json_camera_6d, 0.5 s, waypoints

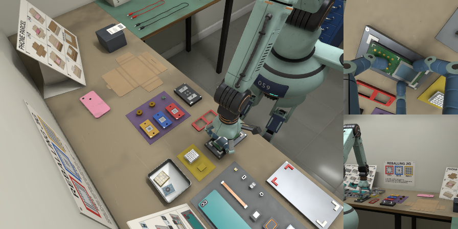R 191 91 787, 12 56 82, -78 57 -27, 46, tips 0 -33 134, 25 17 133, -26 16 133. Base. Camera 1548, -6 -58 -81
{"arm": {"position": [0.191, 0.091, 0.787], "rotation": [0.617, 0.609, -0.498, -0.778, 0.566, -0.271], "gripper": 0.046, "thumb": [0.000, -0.033, 0.134], "index": [0.025, 0.017, 0.133], "middle": [-0.026, 0.016, 0.133]}, "base": [0.000, 0.000, 0.000]}

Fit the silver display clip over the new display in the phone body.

{"arm": {"position": [0.189, 0.086, 0.778], "rotation": [0.617, 0.609, -0.499, -0.778, 0.566, -0.272], "gripper": 0.044, "thumb": [0.000, -0.031, 0.133], "index": [0.026, 0.015, 0.133], "middle": [-0.025, 0.016, 0.132]}, "base": [0.000, 0.000, 0.000]}
